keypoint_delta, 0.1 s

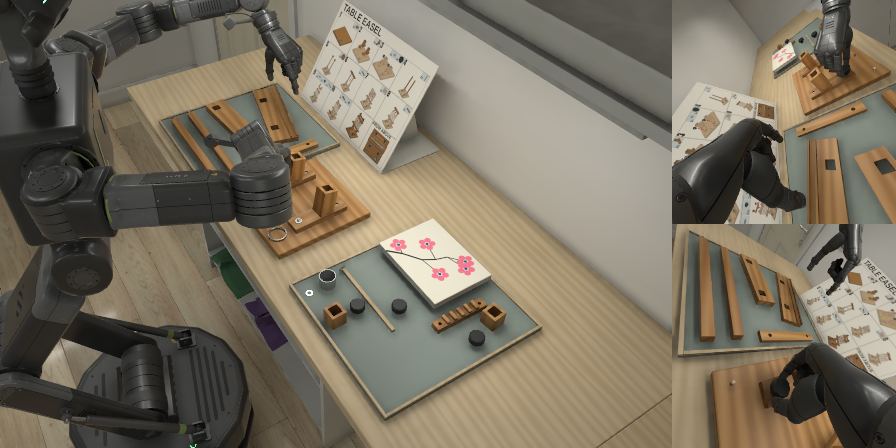R -164 963 1129, 1 100 0, 20 0 98, 15, tips 13 26 124, 16 66 125, 7 45 70, -10 41 62, -22 41 56. L -141 874 1420, 0 100 0, -72 0 69, 56, tips 15 2 124, 15 -95 125, 6 -44 74, -10 -40 66, -22 -39 60. Base. Camera 1887, 0 70 71, 100 0 0

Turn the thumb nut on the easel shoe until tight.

R500500500500500505498500496t504499500i498502500m500500500r500500500l500500500 L500500500503500497497500503t501500500i500499500m500500501r500500500l501500500 B500500500
